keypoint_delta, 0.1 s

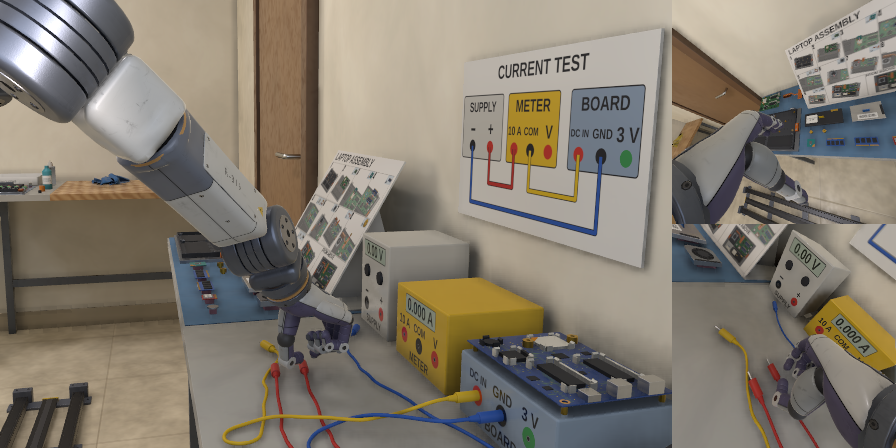R -35 322 835, -7 99 13, 71 -4 70, 6, tips 18 32 105, 18 62 107, 6 44 73, -10 41 65, -22 40 59. L -382 11 1335, 0 100 0, -70 0 -71, 96, tips 15 12 123, 21 -106 124, 4 -106 125, -13 -107 122, -28 -104 102. Base. Camera 1138, 0 16 99, 100 -1 0

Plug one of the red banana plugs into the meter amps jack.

R500509499498500498507499503t500498501i500501501m500500501r500500502l501500500 L500500500 B500500500
